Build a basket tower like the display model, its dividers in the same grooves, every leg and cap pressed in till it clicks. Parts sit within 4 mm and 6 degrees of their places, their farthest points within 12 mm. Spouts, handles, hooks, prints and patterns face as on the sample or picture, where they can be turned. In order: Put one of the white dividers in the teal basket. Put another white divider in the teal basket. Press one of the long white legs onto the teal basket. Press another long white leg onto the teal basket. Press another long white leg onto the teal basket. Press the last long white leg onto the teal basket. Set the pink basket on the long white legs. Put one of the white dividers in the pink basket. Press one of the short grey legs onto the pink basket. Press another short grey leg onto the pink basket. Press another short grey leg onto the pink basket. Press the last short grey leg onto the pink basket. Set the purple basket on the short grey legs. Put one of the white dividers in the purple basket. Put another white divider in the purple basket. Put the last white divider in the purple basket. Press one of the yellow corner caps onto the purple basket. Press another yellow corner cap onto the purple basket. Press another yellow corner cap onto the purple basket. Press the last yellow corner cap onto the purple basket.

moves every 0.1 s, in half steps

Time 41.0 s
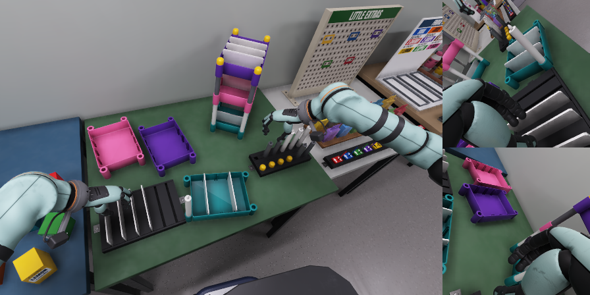C552 R552618355497600500417497556031t513518604i518561605m503561605e636586309 L446640300500600500421500439022t512478605i518444605m504443605e418587216

R584514565500506497500
R583520563499506496500
R580524563
R578532559500504497500
R569542554
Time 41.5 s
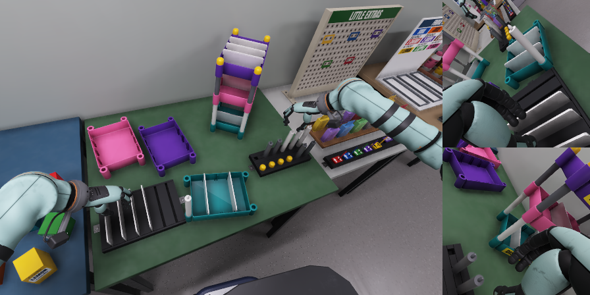C552 R574626373499600499420500560031t513518604i518561605m503561605e642585306 L446640300500600500421500439022t512478605i518444605m504443605e418587216

R545554534502504499500
R522562513
R508554504
R503538500
R500520497
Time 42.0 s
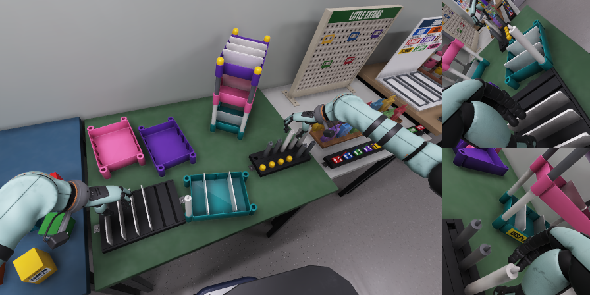C552 R579640377499600500421500561031t513518604i518561605m503561605e639591304 L446640300500600500421500439022t512478605i518444605m504443605e418587216

hold
R500498497
hold
hold
hold
R500496497
hold
R500498497
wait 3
Rt501512500i501493501m500493501
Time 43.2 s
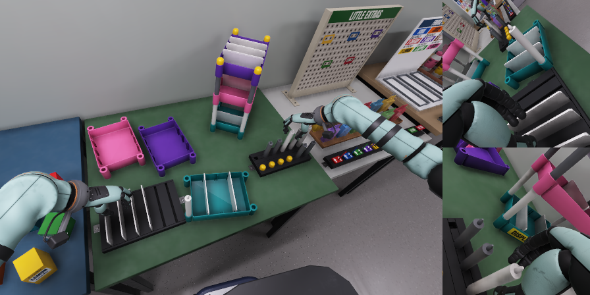C552 R579641377500600500421500561031t513518604i518561605m503561605e639592304 L446640300500600500421500439022t512478605i518444605m504443605e418587216

Rt502519497i501486497m501487495
Rt503523494i500486497m501487495
Rt503523491i499486495m501487494
Rt503525488i499487495m500488493
Rt503525487
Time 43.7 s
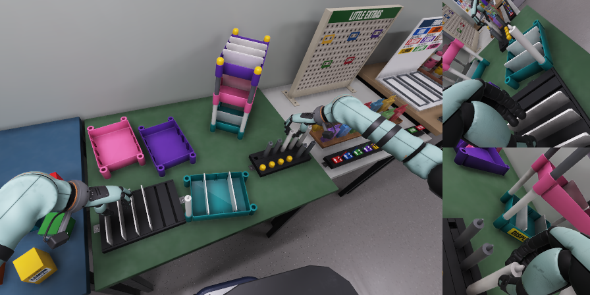C552 R579641377500600500421500561009t515530603i519553605m504550602e639592304 L446640300500600500421500439022t512478605i518444605m504443605e418587216

R500496497t502525486
Rt501524487i498486495m501491495
Rt501522488i498484494m501494496
Rm501494497
hold
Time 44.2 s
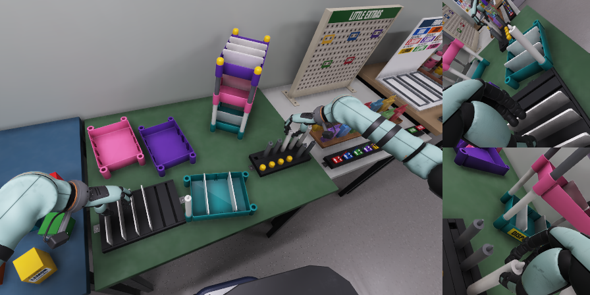C552 R578641377500600500421500561006t516533602i521555605m503548600e639592304 L446640300500600500421500439022t512478605i518444605m504443605e418587216

hold
R502470499
R502440499
R502416499
R498402497
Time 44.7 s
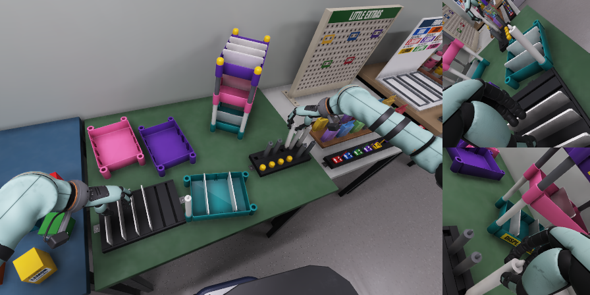C552 R579630377500600500421500561005t515534602i521555605m503547600e641586305 L446640300500600500421500439022t512478605i518444605m504443605e418587216

R486402491
R469410485
R445430476
R422450465500500503500
R410470459
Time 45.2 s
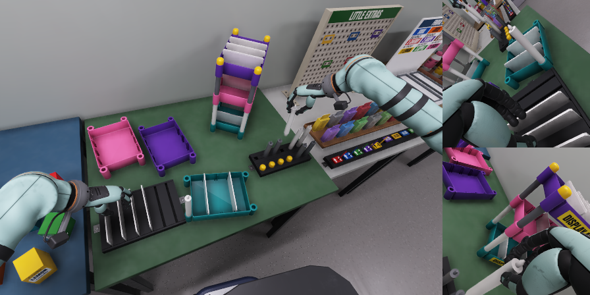C552 R567609372499600500421499561005t515534602i522555605m503547600e640577310 L446640300500600500421500439022t512478605i518444605m504443605e418587216

R408484456500500503500
R406494457501500504500e451514518
R406500457e444518519
R408506456
R408510456502500503500
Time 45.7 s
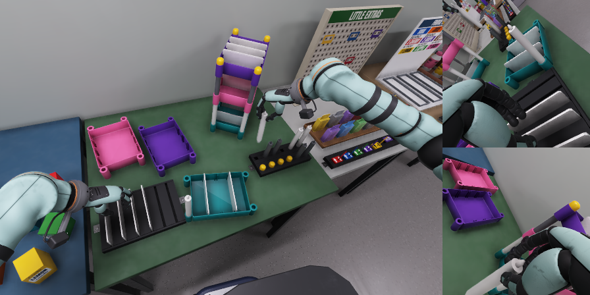C552 R541608360498600501421498561005t515534602i522555605m503547600e626579315 L446640300500600500421500439022t512478605i518444605m504443605e418587216

R408512459
R408514459501498504500
R410518459
R412520458502500503500
R412522458
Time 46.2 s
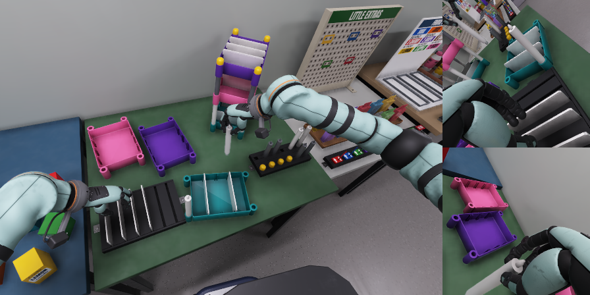C552 R515614348495600502421495561005t515534602i522555605m503547600e607584317 L446640300500600500421500439022t512478605i518444605m504443605e418587216

R412526458501500504500
R413530459
R417532461
R431536466501500502500
R446538473502500503500
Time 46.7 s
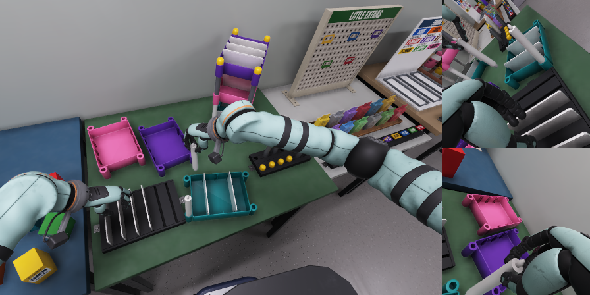C552 R491623338494600502421494561005t515534602i522555605m503547600e586588313 L445640300500600500421500439022t512478605i518444605m504443605e418587216

R471536484
R492530493
R500516497
hold
hold
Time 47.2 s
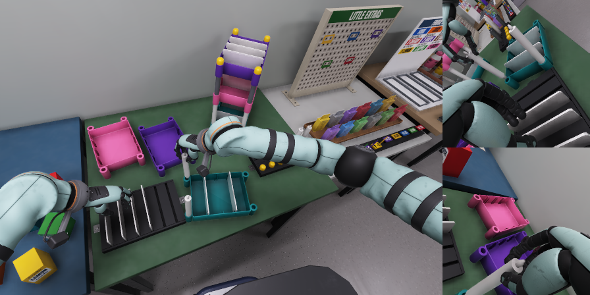C552 R487630336493600503421492561005t515534602i522555605m503547600e582592310 L446640300500600500421500439022t512478605i518444605m504443605e418587217

hold
R506502498499500506500
R510508497500500510500
R509510498
R504510499
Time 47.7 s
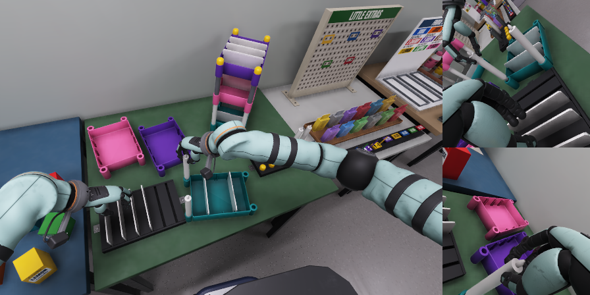C552 R488632336488599503421489561005t515534602i522555605m503547600e585594310 L446640300500600500421500439022t512478605i518444605m504443605e418587216

R502514499501500502500
R502516499
R503512498
R503510498
R504512499
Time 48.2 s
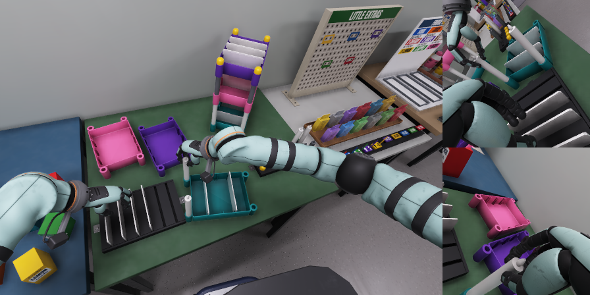C552 R487635335487599503421488560004t515535601i522556605m503547600e585596309 L446640300500600500421500439022t512478605i518444605m504443605e418587217

R503516500
R503518500
R502518499
hold
hold
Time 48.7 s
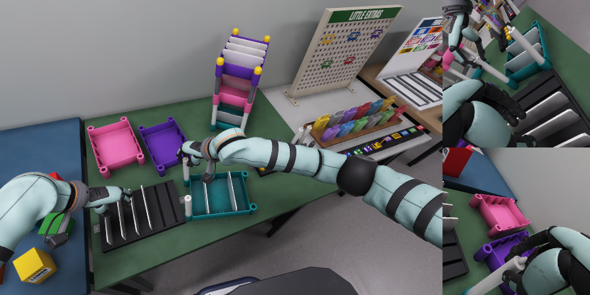C552 R488636335486599503421487560002t515536600i522557605m503545599e585596308 L446640300500600500421500439022t512478605i518444605m504443605e418587217

R503504500t501514493i497486496m500497499
R503494500t500505498i499495499m500499500
R500494500t500499500i500501500m500501500
R502494499t500499500m500502500
Rt500499500i500502500m500502500
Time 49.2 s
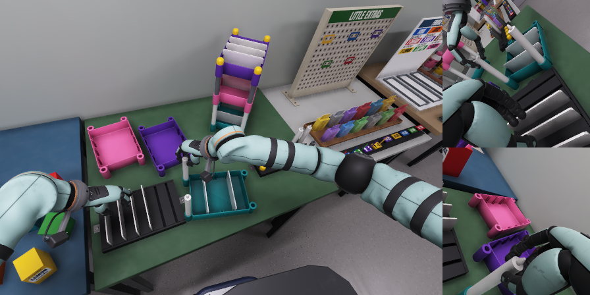C552 R487636336487599503421488561007t515534601i522559605m503547600e585596309 L445640300500600500421500439022t512478605i518444605m504443605e418587217

R505490496t500498500i500502500m500502500
R503468498t499492501i500505500m500507501
R506444501t499488503i498505500m500512504
R523436508t498488503i496503500m501513504
R545438517499498498500t499491503i496499500m501507504
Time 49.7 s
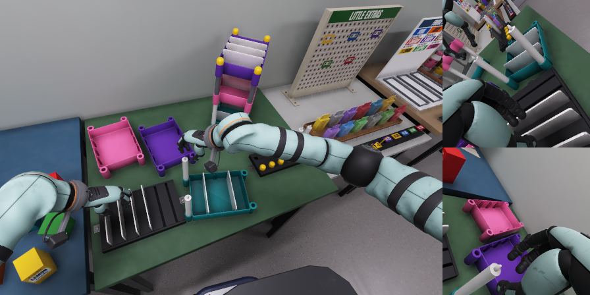C552 R491624337488599503421488560027t514523604i520565605m503560604e587592311 L445640300500600500421500439022t512478605i518444605m504443605e418587217

R570450528498496497500t499494501i497497500m501503502
R590464535499496496500
R597476538500496497500
R600482541500494497500i500499500
R600490541498494497500t500499500
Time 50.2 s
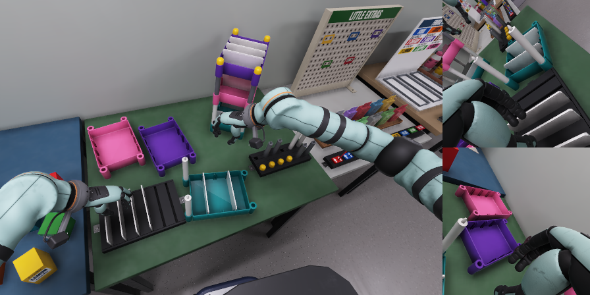C552 R515617348490600502418491557030t513518604i518562605m504561605e607588316 L446640300500600500421500439022t512478605i518444605m504443605e418587216

R597492541498496497500
R598496540499496496500
R600498541499494496500
R600500541499494496500
R600502541499496496500
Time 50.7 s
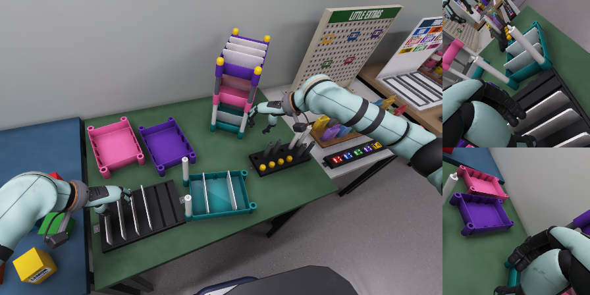C552 R542617360494600501415494553031t513518604i518561605m504561605e627584313 L446640300500600500421500439022t512478605i518444605m504443605e418587216

R598506540499496496500
R598508540499496496500
R597510541499496496500
R596514539499496496500
R596520539499496496500
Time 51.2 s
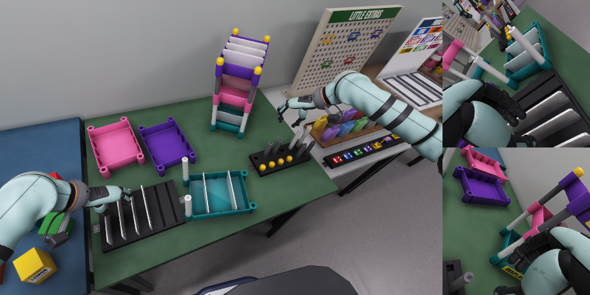C552 R568621372497600500413498549031t513518604i518561605m504561605e639582309 L446640300500600500421500439022t512478605i518444605m504443605e418587216

R593524539499496496500
R589532537499496496500
R578542532502496496500
R551554519
R525560507500498497500
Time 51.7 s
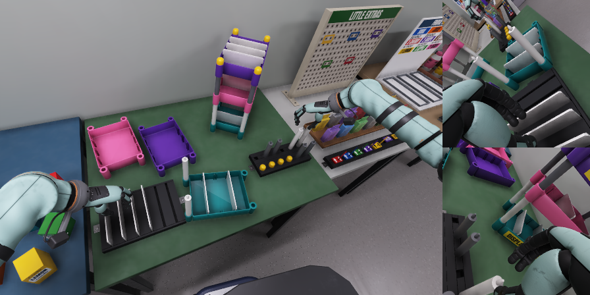C552 R588633381500600500411500546031t513518604i518561605m504561605e641585306 L446640300500600500421500439022t512478605i518444605m504443605e418587216

R508552501
R502540499
R500520497
hold
hold
Rt501505500i500494500m500494500
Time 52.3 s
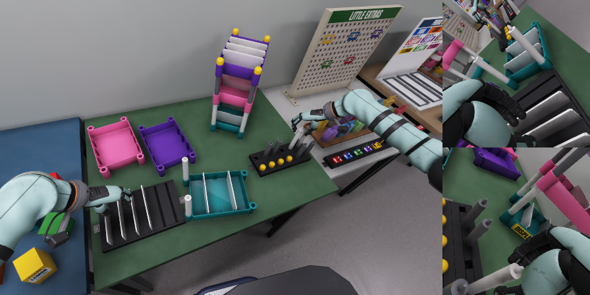C552 R588641381500600500411500546031t513518604i518561605m504561605e638589306 L446640300500600500421500439022t512478605i518444605m504443605e418587216

Rt501513500i501491499m500490498
Rt503522495i500486497m500487495
Rt503523493i500486496m500487494
Rt504524489i499487495m501488493
Rt503525488i499487495m501488493
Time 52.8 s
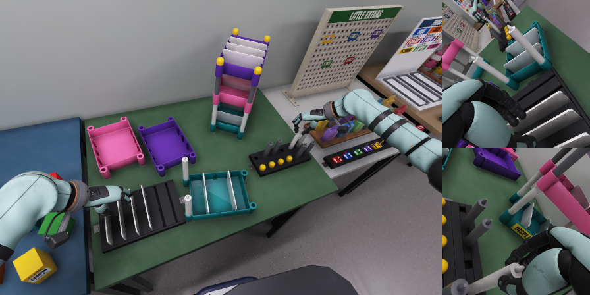C552 R588641381500600500411501546009t515530603i519553605m503550602e638589306 L446640300500600500421500439022t512478605i518444605m504443605e418587216

Rt502525487
Ri498486495
Rt500524487
hold
hold
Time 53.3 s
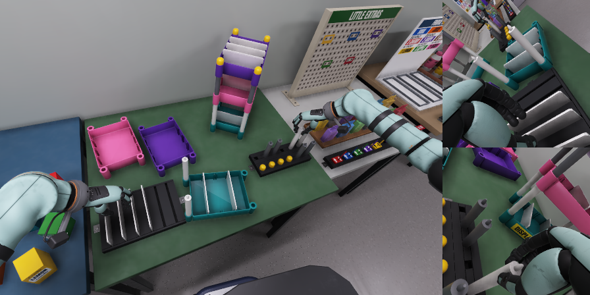C552 R588641381500600500411500546008t517531603i519554605m504550602e638589306 L446640300500600500421500439022t512478605i518444605m504443605e418587216

R500472497
R497448492
R483438473500498503500
R467438452500496503500
R456450433500494503500
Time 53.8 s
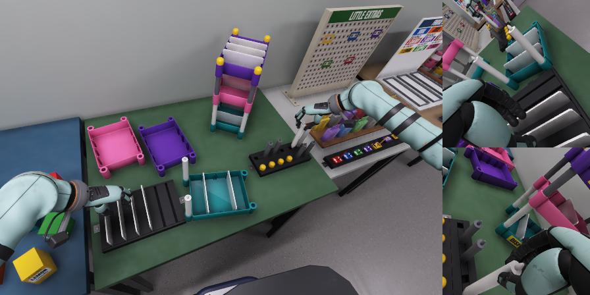C552 R584629375500600500411500545008t517532602i519554605m504550602e644585305 L446640300500600500421500439022t512478605i518444605m504443605e418587216

R448464422501494504500
R443474418501494504500
R441478417498492504500
R443484415498492504500
R440488415499492506500
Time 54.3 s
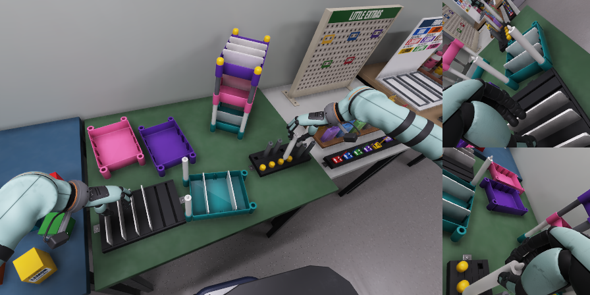C552 R569622353497600501408497539008t517532602i519554605m504550602e650583301 L446640300500600500421500439022t512478605i518444605m504443605e418587217

R440492415499494506500
R441494417498494504500
R443498415498492504500
R441500417499492506500
R443506418499494506500
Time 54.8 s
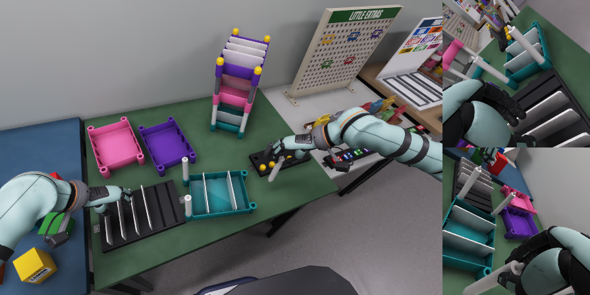C552 R553622330493600500406493533008t517532602i519554605m504550602e647587301 L446640300500600500421500439022t512478605i518444605m504443605e418587217

R448510422498494504500
R456516433
R465522449500496503500
R482526471
R495526489
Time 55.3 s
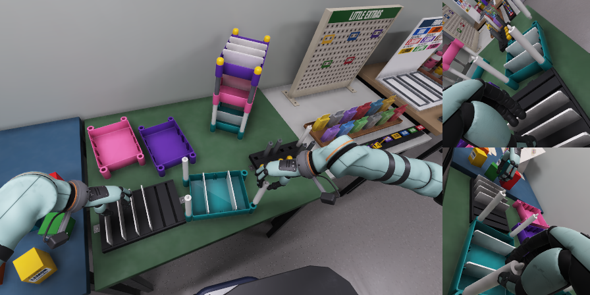C552 R542627315491600499405491530008t517532602i519554605m504550602e641595301 L446640300500600500421500439022t512478605i518444605m504443605e418587217

R502518496
hold
hold
hold
R500498500503500498500
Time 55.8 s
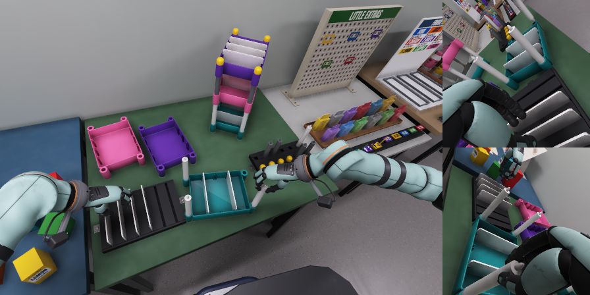C552 R542630315491600499405492530008t517532602i519554605m504550602e641597299 L446640300500600500421500439022t512478605i518444605m504443605e418587217

R498502501506500495500
hold
R499502498502500499500
R502506499
R502510499
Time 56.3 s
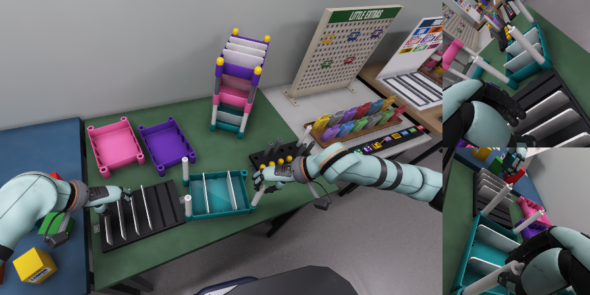C552 R542632315493600502405493530008t517532602i519554605m504550602e639598300 L446640300500600500421500439022t512478605i518444605m504443605e418587217

R503514498
R503516498
R502514499
R502510499
R503512498
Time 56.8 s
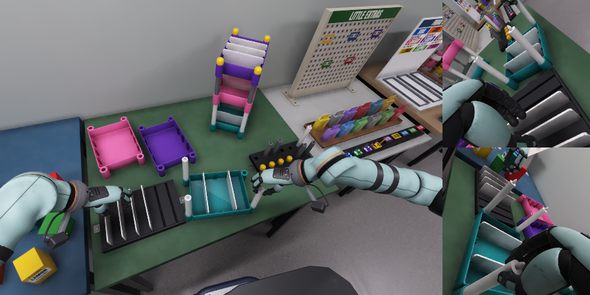C552 R542635315493600502405492530007t518532602i519554605m504550601e639600298 L446640300500600500421500439022t512478605i518444605m504443605e418587217

R502516499
R502518499
R502520499
Ri498488496
hold
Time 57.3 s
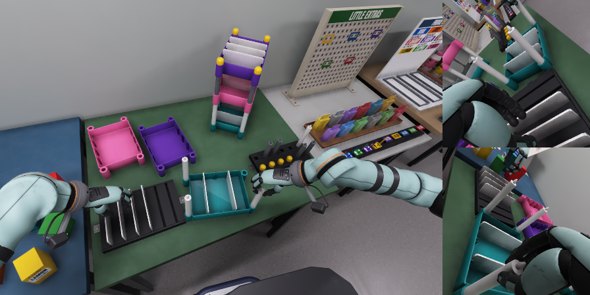C552 R542636315492600502405492530007t518532602i519554605m504549601e640600298 L446640300500600500421500439022t512478605i518444605m504443605e418587217

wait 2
Rm500493497
R502516499t499514494i499491497m500495498
R502504499t499505498i500497499m500498499
R500492500t500499500i500501500m501500500
R500490500t500498500m500501500
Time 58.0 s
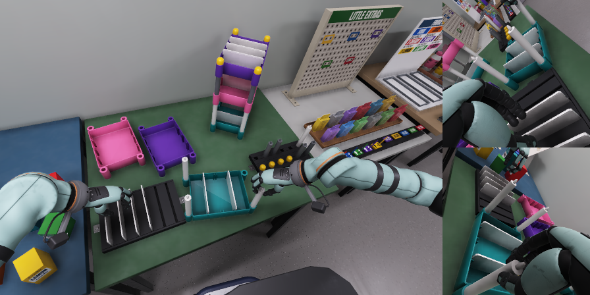C552 R542635315493600502405493530010t518531602i519556605m504550601e639600299 L446640300500600500421500439022t512478605i518444605m504443605e418587217

Rt500498500i500502500m500502500
R502492496i500502500m500502500
R502488496t499493501i500505500m500506501
R503468498t497491501i499504500m500510502
R504446502t496491502m500510503e500474517
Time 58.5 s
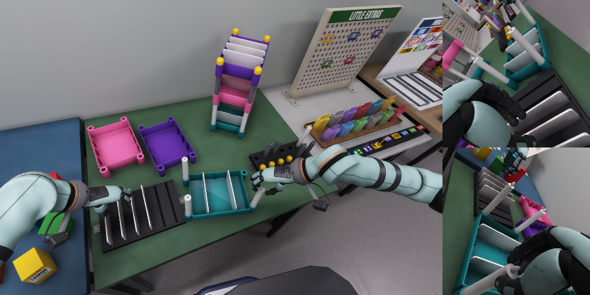C552 R542631315493600502405493530021t518524603i519560605m504556602e640598300 L446639300500600500421500439022t512478605i518444605m504443605e418587217

R516436518t496494501m500505502e510460520
R533436538499500498500t497496501e525448517
R551450557m500499501
R565466572499500498500
R571478580
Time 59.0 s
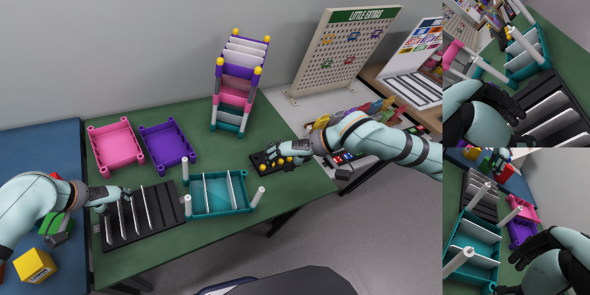C552 R552618327494600501405494530031t513518604i518561605m504561605e647585302 L446640300500600500421500439022t512478605i518444605m504443605e418587217

R570486582500500497500
R570492582
R570496582500500497500
R570502582
R569506581500500497500
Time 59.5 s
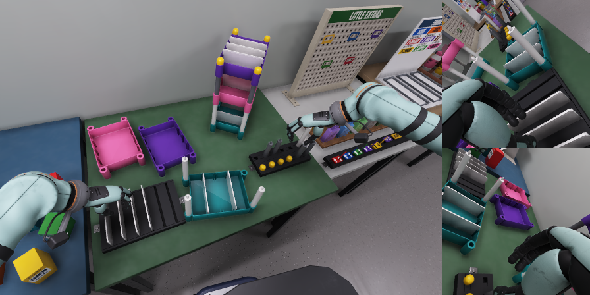C552 R569616349496600501405496529031t513517604i518561605m504561605e652579301 L446640300500600500421500439022t512478605i518444605m504443605e418587217

R569510581499502496500
R568514579
R568520579502500496500
R565526579502500496500
R562538574
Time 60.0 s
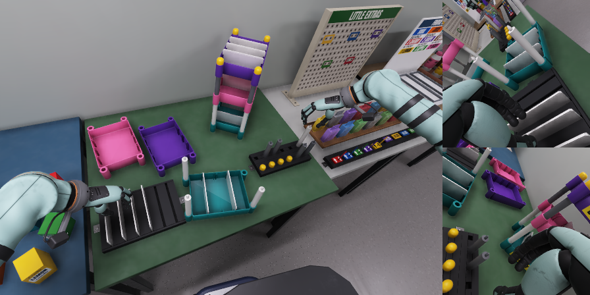C552 R589621374498600500405498530031t513517604i518561605m504561605e646580305 L446640300500600500421500439022t512478605i518444605m504443605e418587216

R556548566501500494500
R538562542
R517568520
R506558505
R500540497
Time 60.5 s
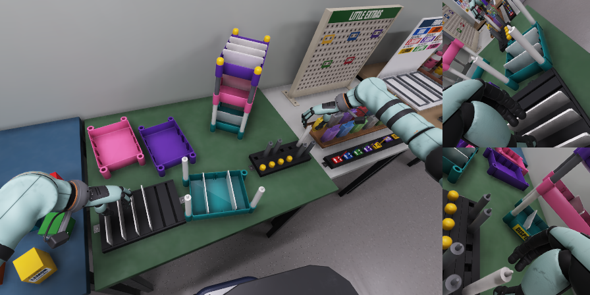C552 R598638385499600500405500530031t513517604i518561605m504561605e634585310 L446640300500600500421500439022t512478605i518444605m504443605e418587216

R499520496
R500506497
hold
hold
Rt500506500i500493500m500494500
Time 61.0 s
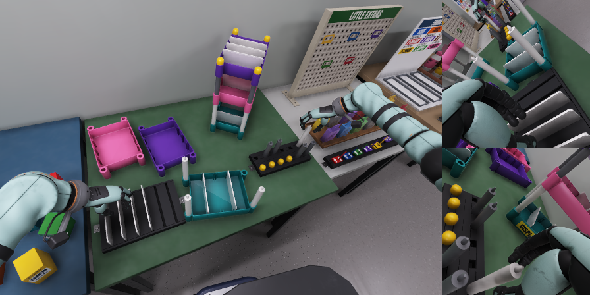C552 R598641385500600500405500530031t513517604i518561605m504561605e633586310 L446640300500600500421500439022t512478605i518444605m504443605e418587216

Rt500513500i500491500m499489498
Rt502522494i500486496m500487494
Rt503523493i500486495m500487494
Rt504524489i499487495m501488493
Rt504524488i499487495m501488493
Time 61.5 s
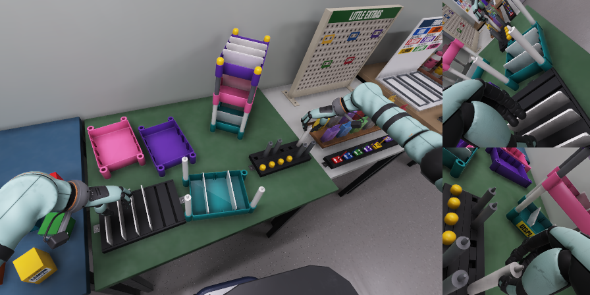C552 R598641385500600500405500530008t515530603i519553604m504549601e633586310 L446640300500600500421500439022t512478605i518444605m504443605e418587216

Rt503525487m501488493
hold
R500496497t499523488i498485494
Rt497523488i498487495m498492495
hold
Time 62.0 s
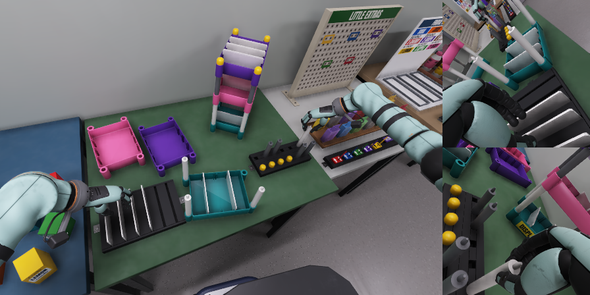C552 R597641385500600500405500530007t519531602i520554604m505547601e633586310 L446640300500600500421500439022t512478605i518444605m504443605e418587216

hold
R500468497
R496438495
R482418486500500503500
R463412473t500521489
